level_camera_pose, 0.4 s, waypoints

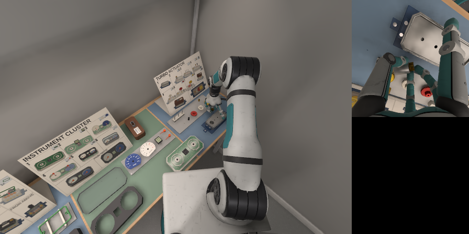R 259 865 657, 12 99 -4, -95 10 -29, 23, tips 0 -20 146, 100 -33 140, 10 14 145, -12 17 147, -92 -30 144. Camera 1763, 0 83 56, 100 0 0
R565716414512599496405510471023t500500500i500500500m500500500r500500500l500500500

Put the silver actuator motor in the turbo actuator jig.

R565715414512599495405510470008t500509495m496497497r506491495
